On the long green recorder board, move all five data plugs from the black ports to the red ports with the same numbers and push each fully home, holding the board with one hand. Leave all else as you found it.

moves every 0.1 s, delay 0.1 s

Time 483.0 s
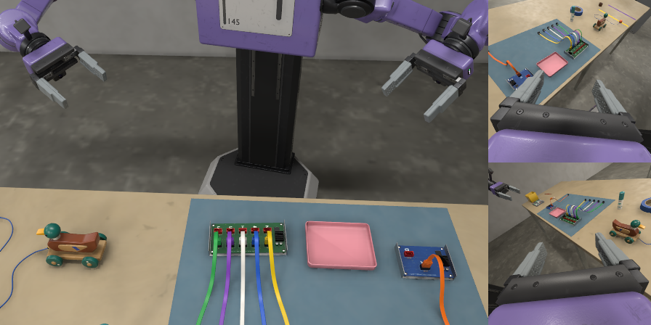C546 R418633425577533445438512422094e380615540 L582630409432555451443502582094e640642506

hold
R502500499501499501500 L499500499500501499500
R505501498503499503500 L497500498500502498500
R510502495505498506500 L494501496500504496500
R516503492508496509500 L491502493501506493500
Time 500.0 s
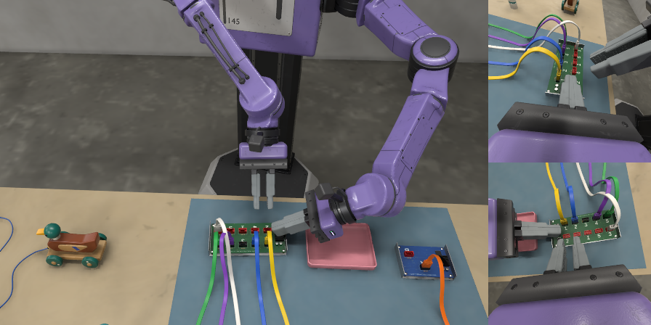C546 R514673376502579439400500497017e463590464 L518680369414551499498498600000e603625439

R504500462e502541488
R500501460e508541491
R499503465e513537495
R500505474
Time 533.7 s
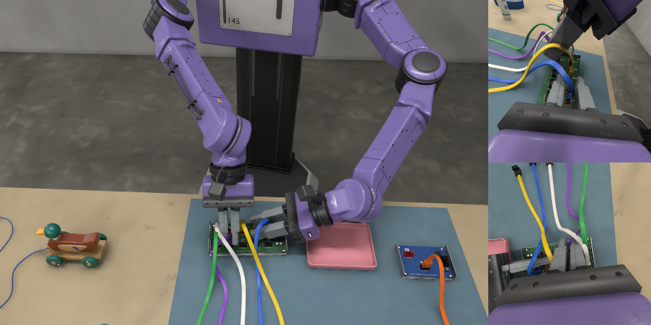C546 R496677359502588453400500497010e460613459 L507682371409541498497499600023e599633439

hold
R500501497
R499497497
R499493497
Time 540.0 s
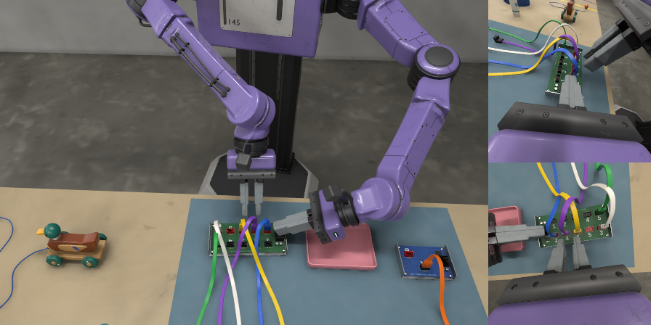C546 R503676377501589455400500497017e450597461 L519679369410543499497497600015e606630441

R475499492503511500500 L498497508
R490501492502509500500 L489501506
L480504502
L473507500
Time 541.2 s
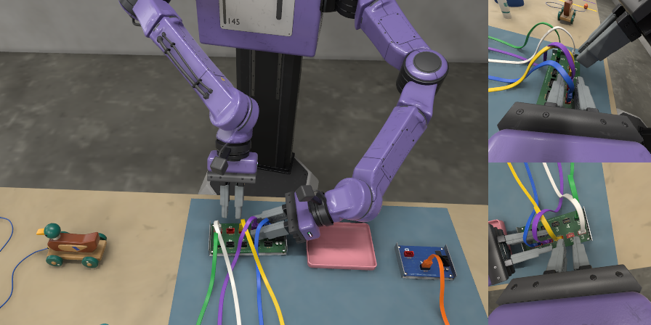C546 R496675375497590457400500507017e449598461 L507682371409542498497498600023e599633439

hold
hold
hold
hold
hold
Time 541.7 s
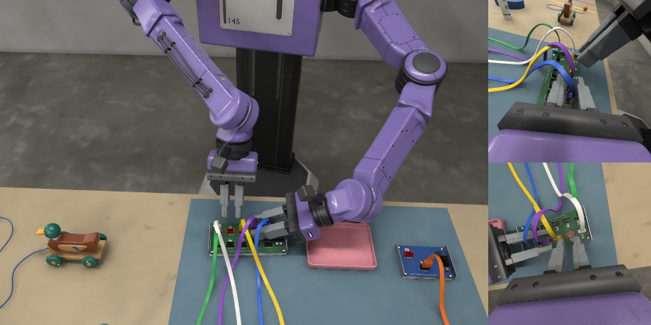C546 R496676375497590457400500507017e449599461 L507682371409541498497499600023e599634439

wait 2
R499502487501506500500
R498502479501512500500
R498503478501516500500
R497502483500517500500
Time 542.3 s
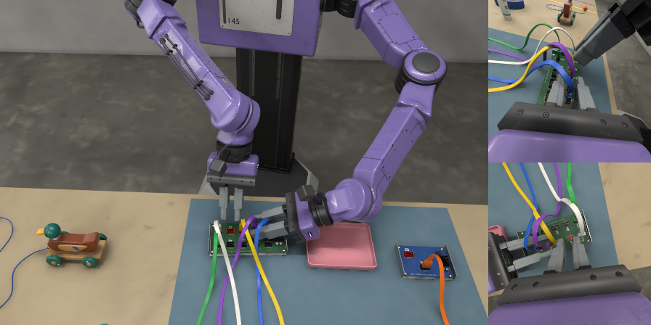C546 R496675371493591458401500516017e456603460 L507682371409541498497499600023e599634439

R496502487500517500500
R496502488500517500500
R495502489500515500500
R495502491500514500500
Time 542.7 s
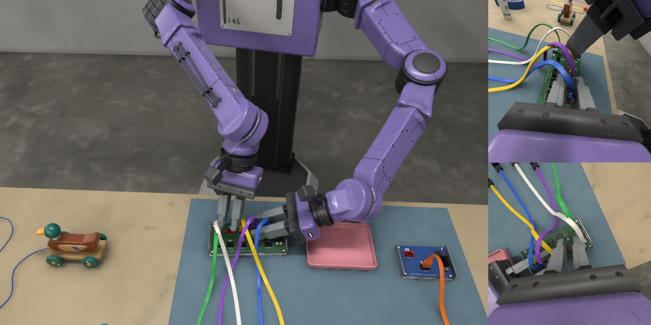C546 R494676367485591461407500537017e465609460 L507682371409541498497499600023e599634439

R496502492500513500500
R496501492499510500500e521525504 Le497502499
R494502491500502501500e513521504
R490503489500495501500e503513501 Le497498498
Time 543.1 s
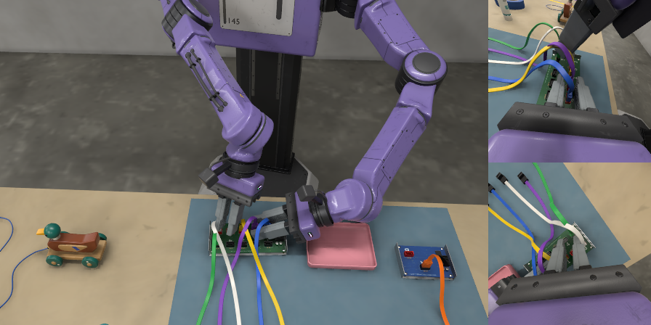C546 R493675365480591463413501550017e472617461 L507682371409541498497499600023e599634439

R490504487500487501500
R492503487500482500500
R494503489500479500500
R496502490500478500500
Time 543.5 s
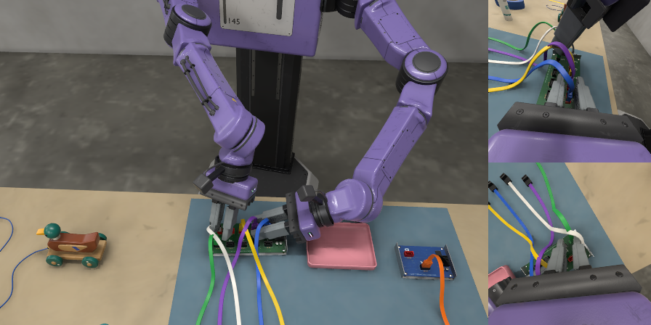C546 R491676362485591460406500535016e466617460 L507682371409541498497499600023e599633439

R496502491500478500500
R496502491500478500500
R497503492500479500500
R497503493499482500500
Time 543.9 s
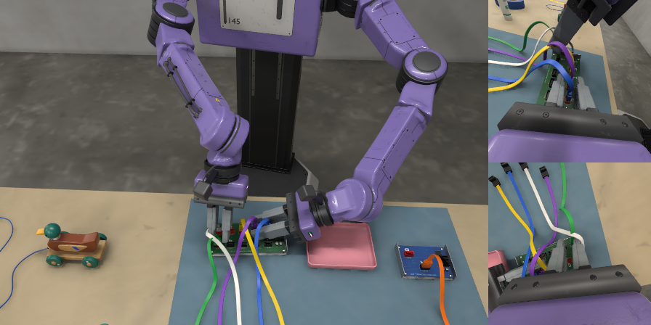C546 R491676361497591458400500508016e458616459 L507682371409541498497499600023e599633439

R497504494500488500500
R496504494
R496504494
R496504494499499501497
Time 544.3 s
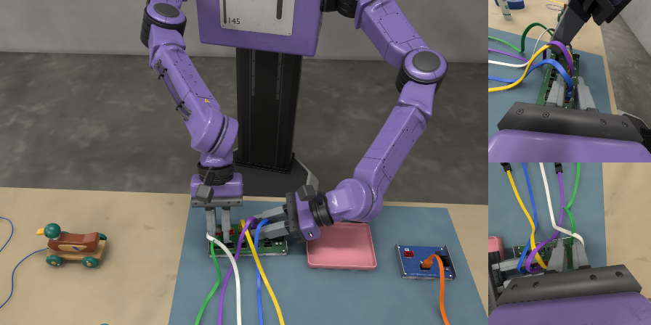C546 R491677360503591458400501495016e456617459 L507682371409541498497499600023e599633439

hold
R496504495
R496505495
hold
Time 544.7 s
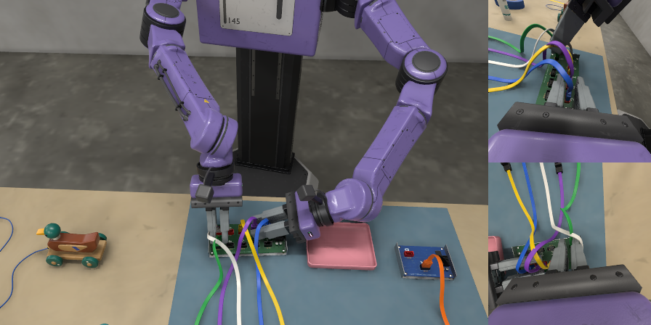C546 R490677360502590458400500495012e456616459 L507682371409541498497499600023e599633439

hold
hold
hold
hold
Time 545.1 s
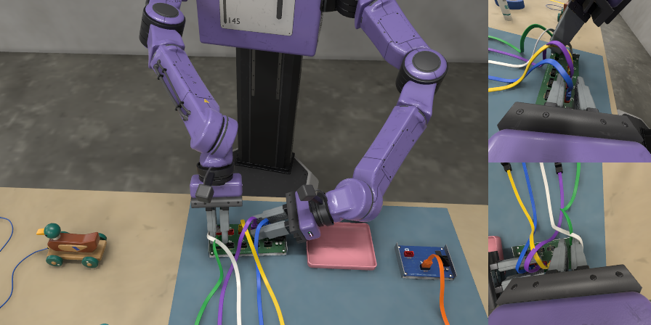C546 R490677360502590457400500495012e455616459 L507682371409541498497499600023e599633439

hold
R497503495500500500505
R496501494
R494499492
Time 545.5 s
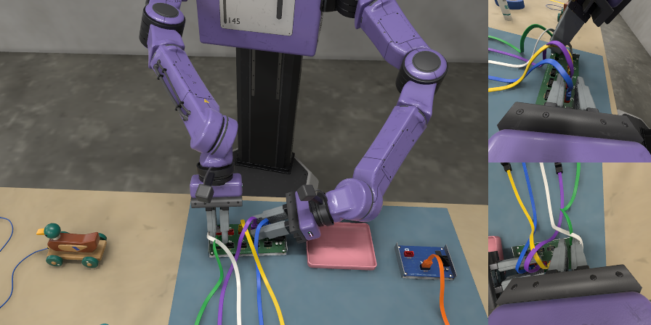C546 R490677360502590457400500495017e455616459 L507682371409541498497499600023e599633439

R493499491
R493499491
R494501492
R495503494
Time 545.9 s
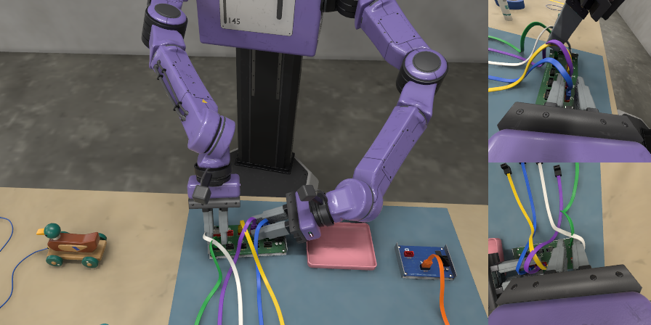C546 R490676359503591458400501495016e457617459 L507682371409541498497499600023e599633439

hold
R497504496
R498504496
R498505496
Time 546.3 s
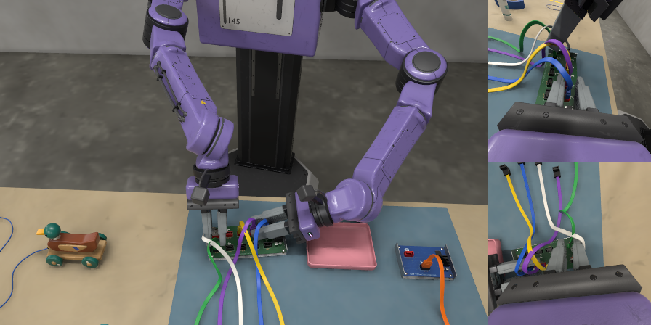C546 R489676358503590457400500495016e458617459 L507682371409541498497499600023e599633439

hold
hold
R498503496501499500497
hold
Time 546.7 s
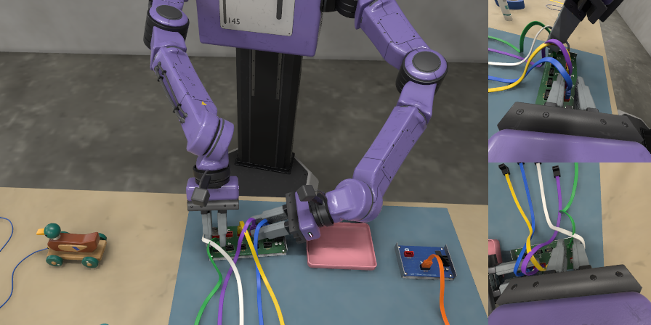C546 R489677358502590457400500495015e458618459 L507682371409541498497499600023e599633439

R499504496500500500500
hold
R498504497
hold
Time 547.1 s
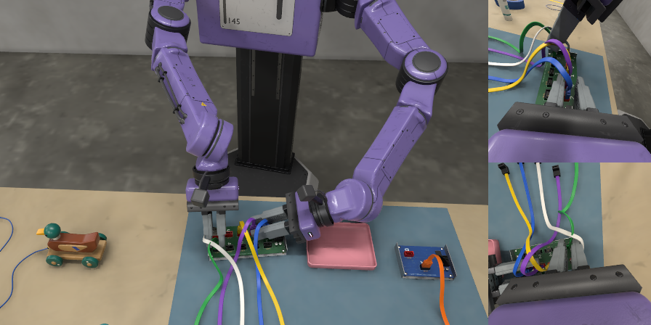C546 R489677358503590457400500495013e458618459 L507682371409541498497499600023e599633439

hold
hold
hold
R500502497501498500503
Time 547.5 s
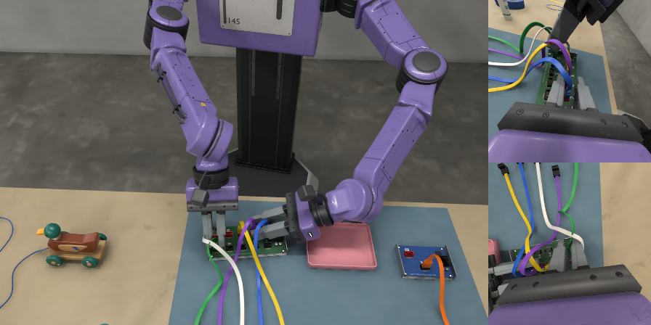C546 R489677358503590457400500495013e458618459 L507682371409541498497499600023e599633439

R501501498501496500500
R501500497500495500500
R500500496500495500500
R500501496
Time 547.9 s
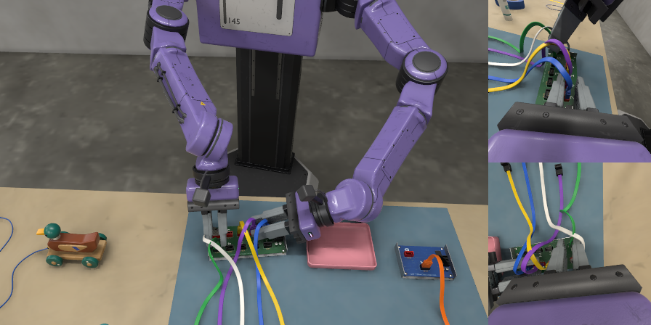C546 R489677359504590458400500490016e457618459 L507682371409541498497499600023e599633439

hold
hold
hold
hold
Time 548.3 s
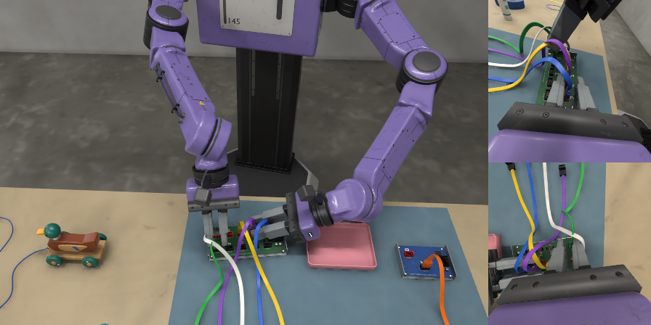C546 R490676358505591458401500488016e457618459 L507682371409541498497499600023e599633439

hold
R498501496497499500500
R499500496493499500500
R498499496491500500500
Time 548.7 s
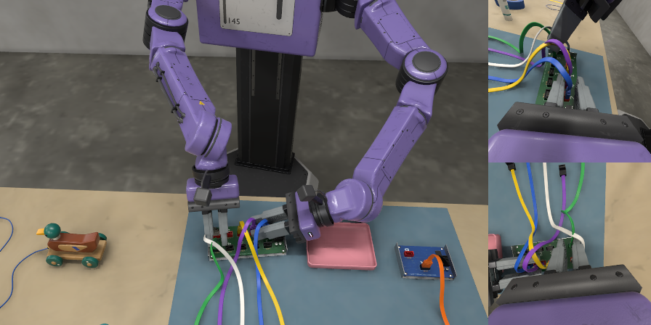C546 R490676358506590456401500488016e453616459 L507682371409541498497499600023e599633439

R499500496491500499500
R499501495494500499500
hold
R499503494
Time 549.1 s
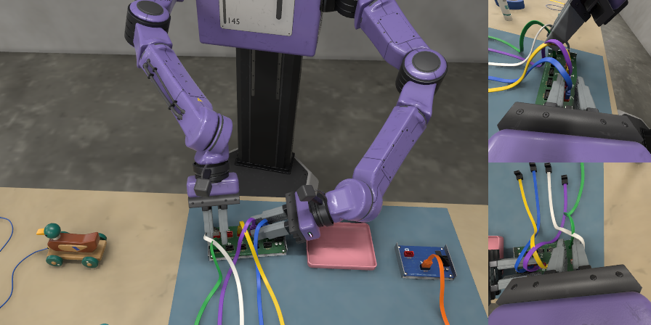C546 R490675358506585448401500488016e447615459 L507682371409541498497499600023e599633439

R499503493
hold
hold
hold
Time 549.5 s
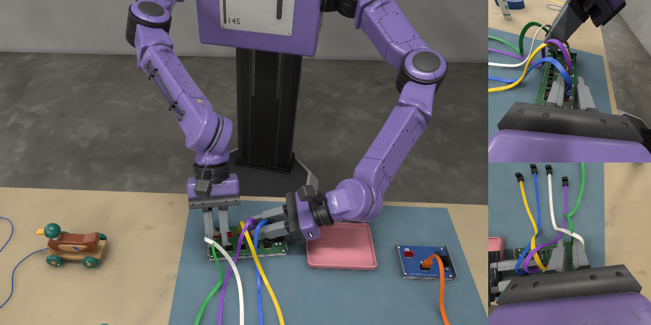C546 R490676357506585448401500488015e448615459 L507682371409541498497499600023e599633439

hold
hold
hold
hold
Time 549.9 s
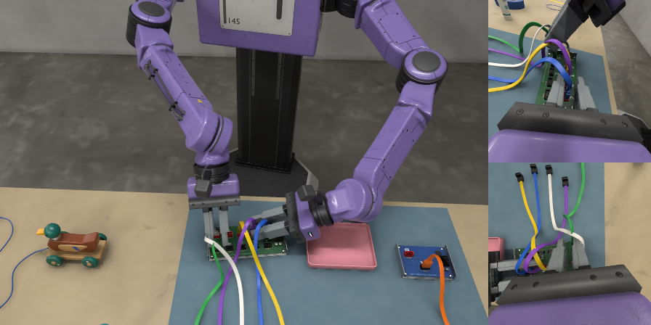C546 R490676357506585448401500488015e448615459 L507682371409541498497499600023e599633439

R497502496496500500500
R497501496492500499500
R497501497489499499500
R498502497489499499500
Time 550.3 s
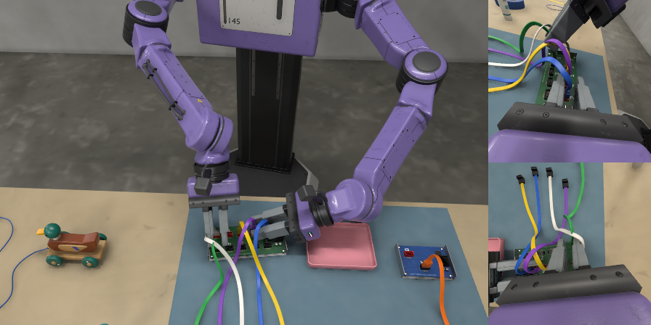C546 R490675357507582443401500488015e443614459 L507682371409541498497499600023e599633439

hold
hold
R499504496
R499505496
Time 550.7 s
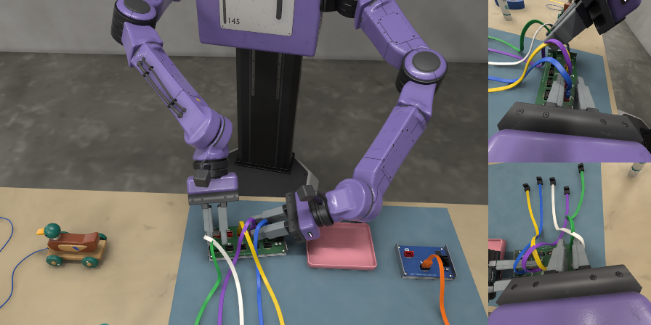C546 R490675357508577436401500488016e440614460 L507682371409541498497499600023e599633439

R499505496500500500500
hold
hold
R498503496500500500504
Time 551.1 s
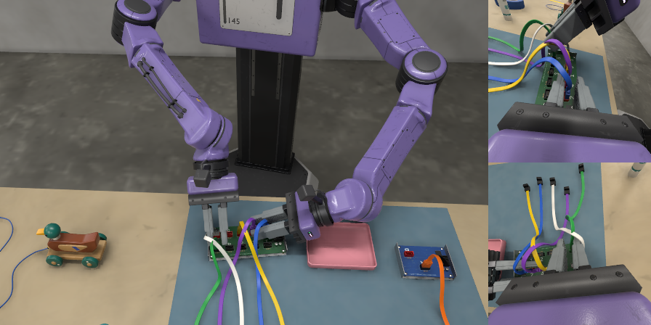C546 R490675357508576436401500488016e440614460 L507682371409541498497499600023e599633439

R497502496
hold
hold
hold
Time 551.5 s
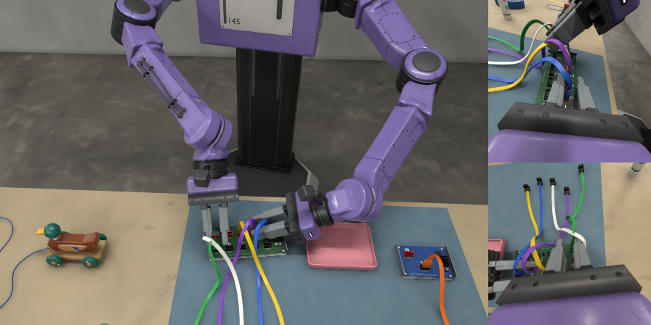C546 R490675357508576436401500488019e440614460 L507682371409541498497499600023e599633439

R498504495
R498505495
R498505496
hold
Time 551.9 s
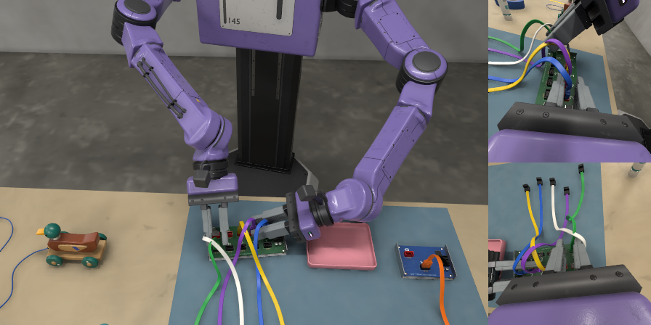C546 R490676357508576436401500488019e440614460 L507682371409541498497499600023e599633439

hold
R498504496
R498504496500499500494
hold
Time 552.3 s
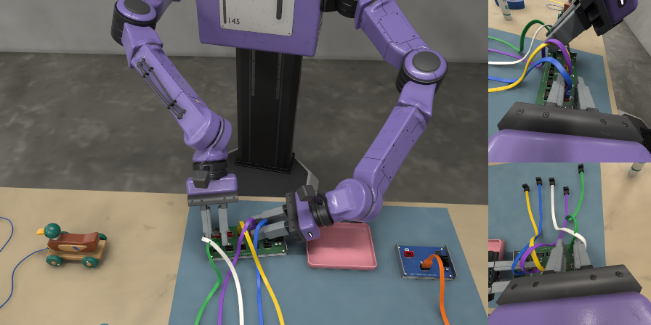C546 R489676357508576436401500488019e440614460 L507682371409541498497499600023e599633439

R499504497501500500500
hold
hold
R500504497
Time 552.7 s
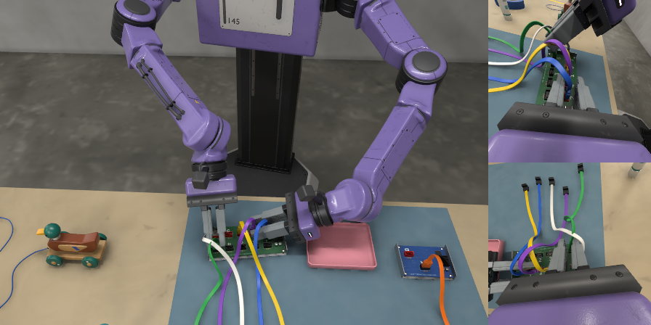C546 R489676357508576436401500488013e440614460 L507682371409541498497499600023e599633439

hold
hold
hold
R499504497
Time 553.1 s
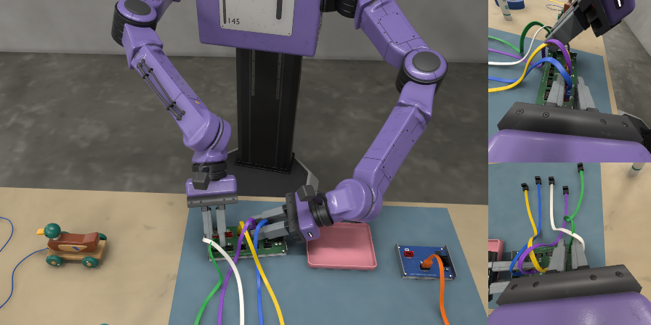C546 R489676357508576436401500488013e440614460 L507682371409541498497499600023e599633439

R499505497
hold
hold
R500505497500500500487
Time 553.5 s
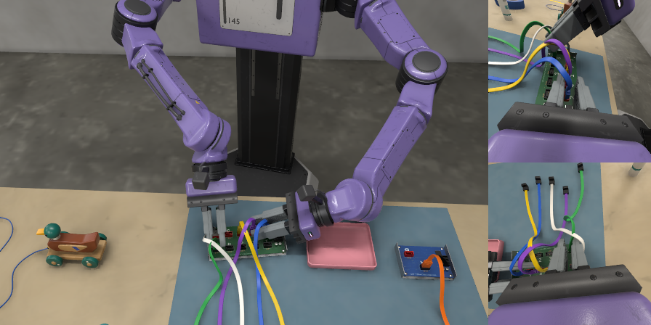C546 R489676357508576436401500488013e440615460 L507682371409541498497499600023e599633439

hold
hold
hold
hold
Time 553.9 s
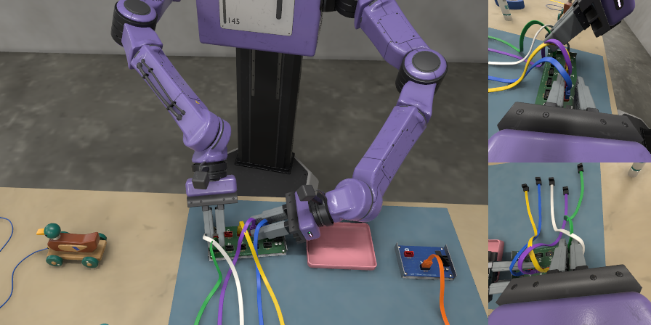C546 R489676357508576435401500488010e440615460 L507682371409541498497499600023e599633439

hold
hold
R500502497501501500500
R500499498501502500500
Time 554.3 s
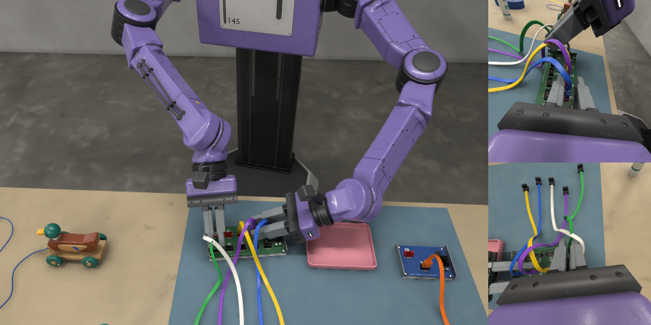C546 R489676357508576435401500488010e440614460 L507682371409541498497499600023e599633439

R501495498
R501492498
R501491498
hold
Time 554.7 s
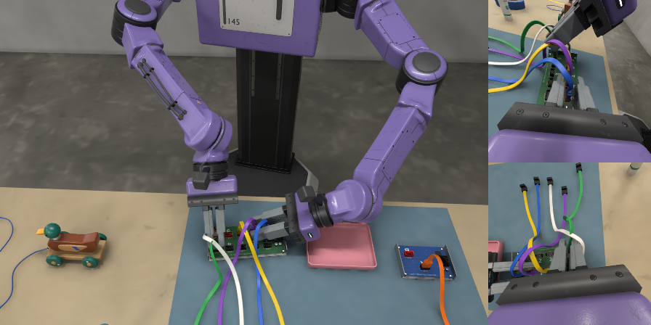C546 R489675357507577436401500490010e441613460 L507682370409541498497499600023e599633439

hold
hold
hold
hold
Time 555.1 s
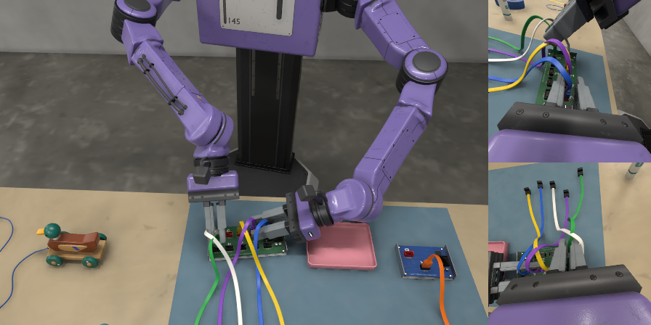C546 R490673357507576436401501490010e440613460 L507682371409541498497499600023e599633439

R501502499
R504502501
R507503505
R509503508
